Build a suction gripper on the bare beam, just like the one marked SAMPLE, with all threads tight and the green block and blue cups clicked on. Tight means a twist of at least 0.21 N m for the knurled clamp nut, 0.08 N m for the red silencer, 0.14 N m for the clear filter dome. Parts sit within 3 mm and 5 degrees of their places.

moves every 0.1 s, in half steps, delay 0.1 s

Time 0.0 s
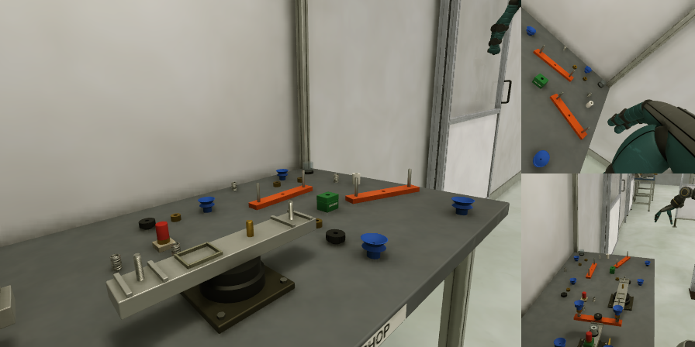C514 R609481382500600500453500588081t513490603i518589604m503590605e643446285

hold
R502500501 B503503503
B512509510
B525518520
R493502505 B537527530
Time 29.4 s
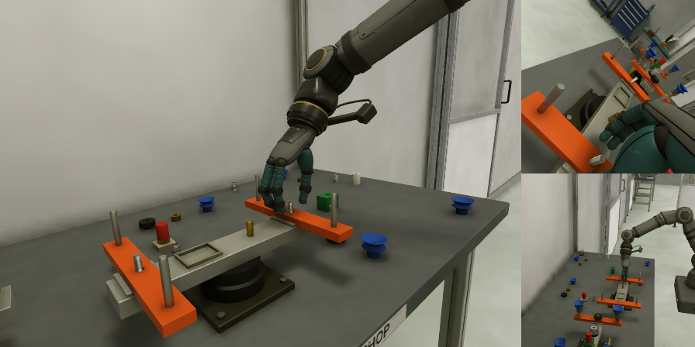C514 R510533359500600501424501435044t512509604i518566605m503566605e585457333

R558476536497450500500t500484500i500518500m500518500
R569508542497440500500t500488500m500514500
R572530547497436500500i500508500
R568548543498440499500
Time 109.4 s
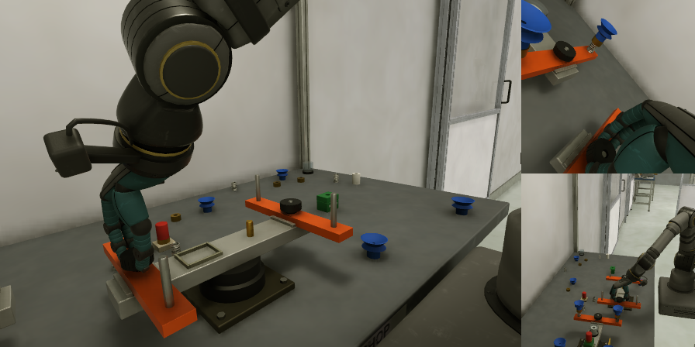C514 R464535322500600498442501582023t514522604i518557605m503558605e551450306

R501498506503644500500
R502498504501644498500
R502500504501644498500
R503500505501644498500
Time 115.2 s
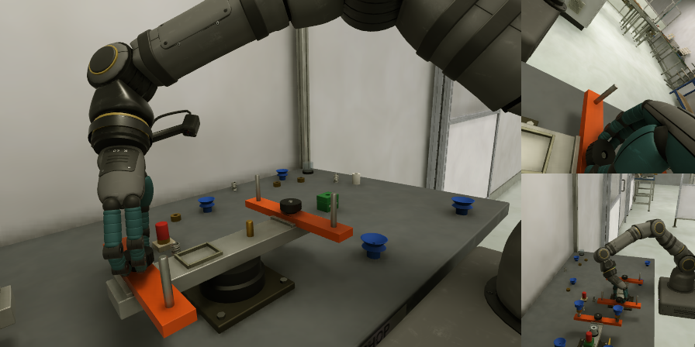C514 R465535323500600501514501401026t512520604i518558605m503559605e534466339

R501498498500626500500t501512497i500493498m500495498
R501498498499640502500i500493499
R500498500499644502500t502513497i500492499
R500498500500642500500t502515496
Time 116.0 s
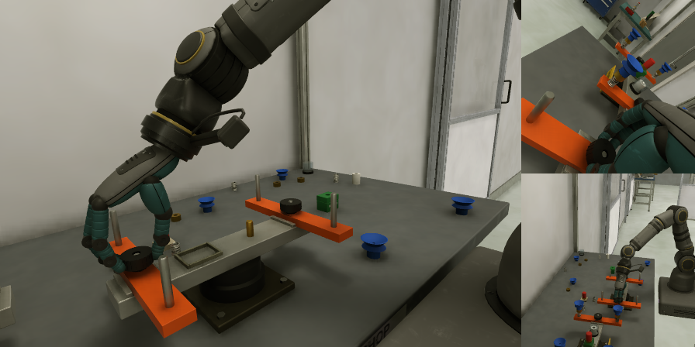C514 R465536323501600500404501471024t512522604i518558605m503559605e556449320

R499500502502580501500
R500500500500572500500
R500500500500574500500e499500463
R499500502500580500500
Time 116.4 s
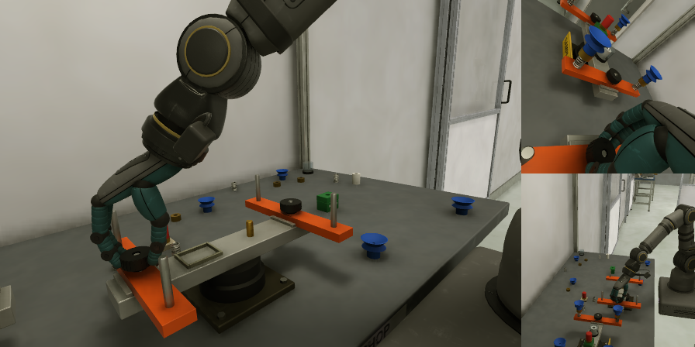C514 R465536322501600499402501518024t513522604i518559605m503559606e558448313

R499500502503586500500
R498500503503598500500e468512454
R498500506506614499500
R498498506506630499500t501514496i500489497m500493497
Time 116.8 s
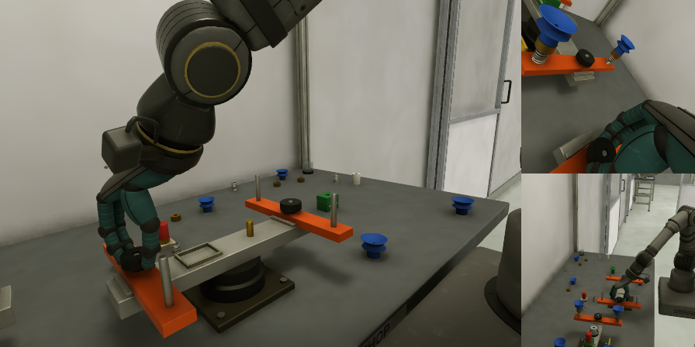C514 R465536322500600498421502562024t513522604i517559605m503559606e554449307

R498498506504640498500
R498498506503644500500
R501500506503644500500
R501500506501644498500
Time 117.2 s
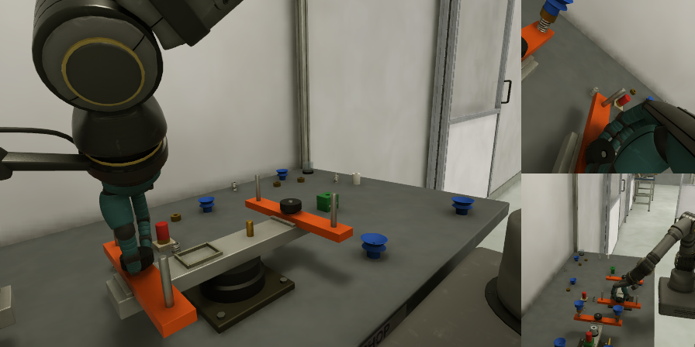C514 R464536323499600499487501599024t512521604i518557605m503557605e540457297

R502500504501644498500
R502498504500634497500
R503498502500610497500
R503498502500580497500t503517495i499492498m501495499
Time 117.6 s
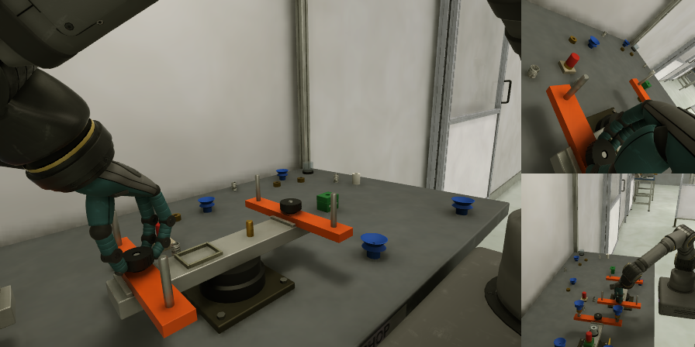C514 R464536323499600500561501579024t512521604i518557605m503557605e526469296

R503498502500546497500
hold
hold
hold
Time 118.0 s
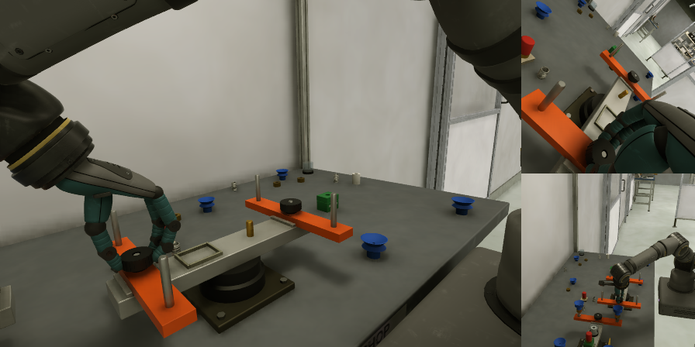C514 R464536323500600500580501560024t512521604i518557605m504558605e522473298

Rt502514496i499492498m500495498
Rt501506499i500497499m500498499
Rt500499500i500501500m500501500
R502500501500492500500t500499500
R500500503500454500500t500499500i500502500m500502500
R499500502500410500500t500499500i500503500m500503500
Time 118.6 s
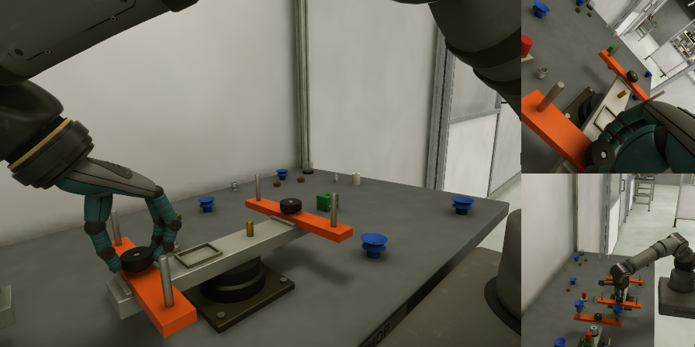C514 R465536323500600500579500561028t512518605i518559605m503559605e523473297

R500498500500374500500t500496500i500505500m500505500
R501498498502360501500t500495500m500505500
R502498497502354501500
R502498497500352500500t500498500i500502500
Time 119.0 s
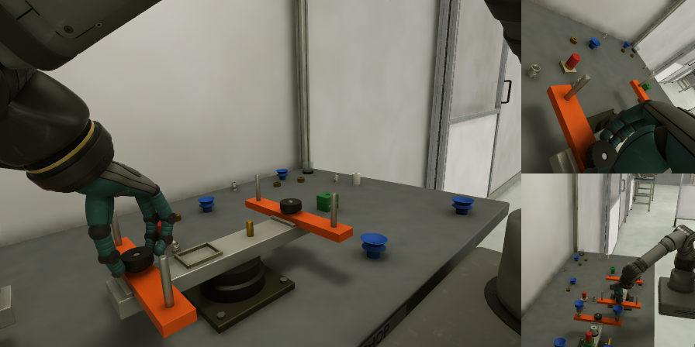C514 R464536324500600500526500597036t512515605i518563605m503564605e536460296

R501498496500352500500
R502498497500354500500
R502498497499358502500
R504500498499364502500
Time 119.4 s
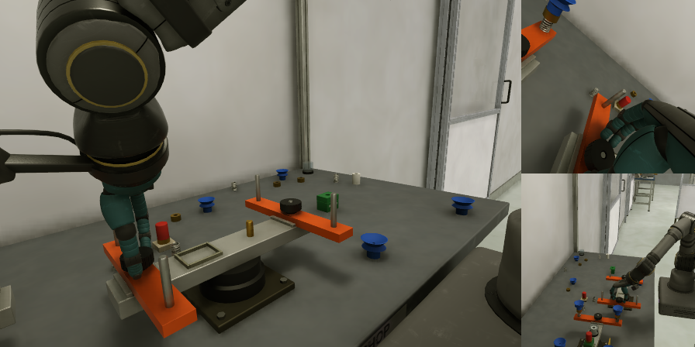C514 R464536323501600500447500585039t512513605i518565605m503565605e551450304

R503498500499380502500
R502498501499402502500
R500496503499418502500
R501496506499428502500e507498536
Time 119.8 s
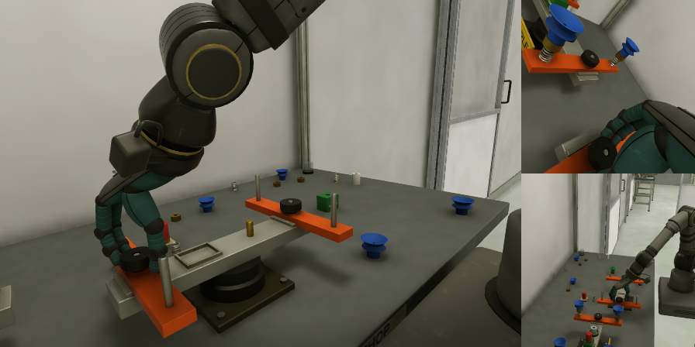C514 R465536322501600500406501535039t512513605i518565605m503565605e557448311

R501498506499428502500
R501498506499426502500
R499498502499422502500e488506547
R500496500499416502500
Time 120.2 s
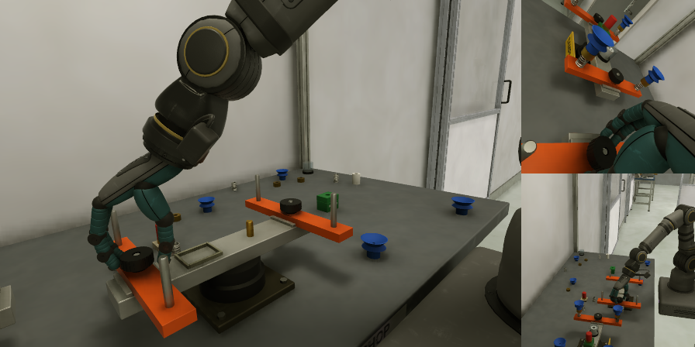C514 R465536323502600500400502495039t512513605i518565605m503565605e557448317

R499494502499400502500
R500496503499378502500
R500498503496362502500
R502498504496356502500
